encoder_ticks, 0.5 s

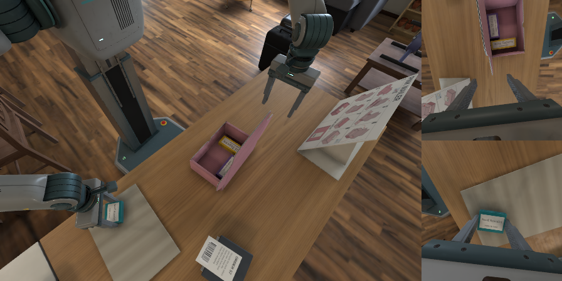R joints 88 72 -124 118 70 -56 2, 440 -425 26, 3 4 -100, 76 -64 0, 72. L joints 103 26 -113 81 105 -75 -39, 698 169 232, 0 0 -100, -100 0 0, 87. Torso joints 778. Base. Camera 785 -344 740, -31 43 -85, 79 61 2
3048,2866,638,3391,2849,1409,2071,72,3222,2347,761,2971,3238,1193,1599,87,778,0,0,2048

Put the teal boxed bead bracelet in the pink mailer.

3135,2858,714,3450,2940,1279,2174,63,3221,2347,761,2969,3238,1193,1598,87,778,0,0,2048
